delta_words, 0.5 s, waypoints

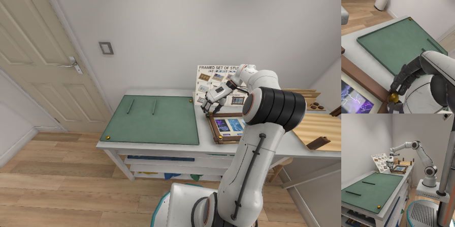R 275 539 549, 1 100 1, -99 1 -13, 26, tips 21 43 176, 34 90 178, 8 90 177, -14 57 94, -30 55 85. Base. Camera 609, 0 71 70, 100 0 0

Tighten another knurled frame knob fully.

R down 3 near 1 tipnear 1 ccw 3 close 1t500500501i500500500m500500500r500500500l500500500 B500500500
